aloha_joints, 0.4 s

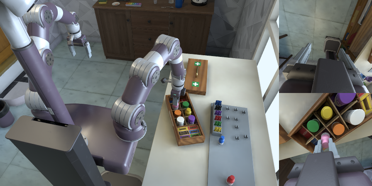R joints 20 48 23 86 0 23 78, 451 -332 94, -1 0 -100, -99 14 1, 23. L joints 7 34 -6 97 0 55 -7, 493 244 338, 0 0 -100, 0 -100 0, 94. Torso joints 810. Base. Camera -395 -399 1045, 66 23 -72, 26 -96 -7
[0.129, 0.586, -0.099, 1.697, 0.000, 0.958, -0.129, 1.00, 0.352, 0.846, 0.405, 1.498, 0.003, 0.399, 1.356, 0.24, 0.810, 0.000, 0.000, 0.000]

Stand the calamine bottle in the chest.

[0.129, 0.585, -0.099, 1.697, 0.000, 0.958, -0.129, 1.00, 0.351, 0.902, 0.416, 1.463, 0.003, 0.364, 1.356, 0.00, 0.810, 0.000, 0.000, 0.000]
